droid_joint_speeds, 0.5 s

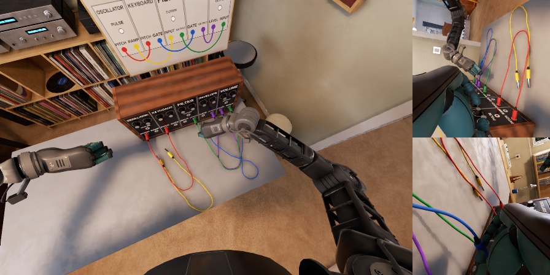R joints 36 39 -51 112 -111 55 109, 491 -29 935, 55 20 -81, -34 94 1, 3, tips 18 34 106, 18 58 108, 6 45 63, -11 44 55. L joints 85 112 -89 136 128 -45 -107, 381 329 1078, 65 -10 -75, 14 99 -1, 14, tips 17 -27 107, 17 -67 108, 6 -43 75, -10 -40 66. Torso joints 458. Base. Head -5 68. Camera 217 -5 1516, 37 -3 -93, -8 -100 0

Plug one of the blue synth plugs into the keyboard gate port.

[0.10, -0.56, -0.23, -0.23, -0.53, 0.09, 0.41, 1.00, -0.001, 0.008, -0.003, 0.003, -0.008, -0.005, 0.000, 0.000, 0.000, 0.000, 0.000, 0.000, 0.00, 0.00, 0.00, 0.00, 0.00, 0.00, 0.00, 0.86, 0.000, 0.000, 0.000, 0.000, 0.000, 0.000, 0.000, 0.000, 0.000, 0.000, 0.000, 0.000, 0.000, 0.000, 0.000, 0.000, 0.00, 0.00]
